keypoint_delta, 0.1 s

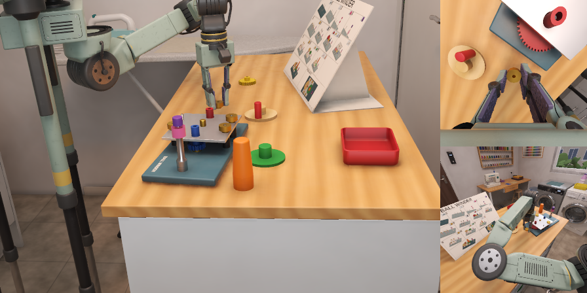R -31 409 1251, 0 100 0, -94 0 -33, 26. Base. Camera 473, -3 40 92, 100 6 0

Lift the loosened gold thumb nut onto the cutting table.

R510527513497500484505500520 B500500500
